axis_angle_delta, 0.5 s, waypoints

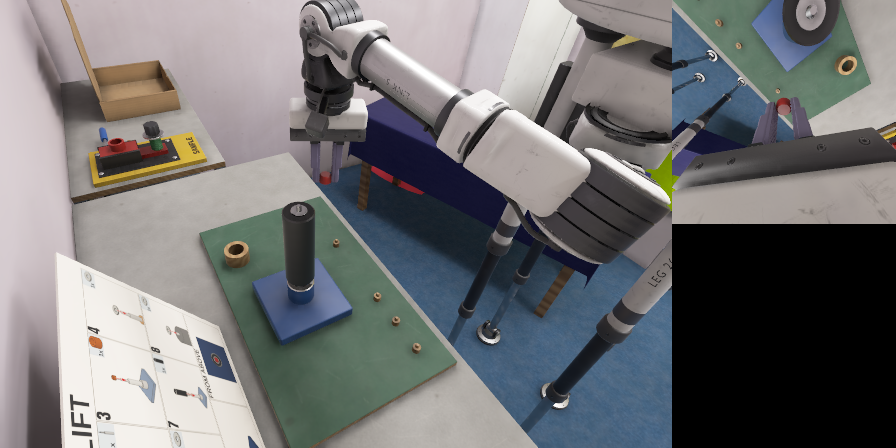R 641 -246 241, 0 -2 -100, 86 -50 1, 20. Base. Camera 939 192 606, -44 -60 -67, -83 56 4

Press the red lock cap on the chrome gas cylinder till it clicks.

position: 7.8 5.0 3.5; rotation: 0.64 -0.69 0.35 0.3; gripper: 0.0
base: 0.0 0.0 0.0
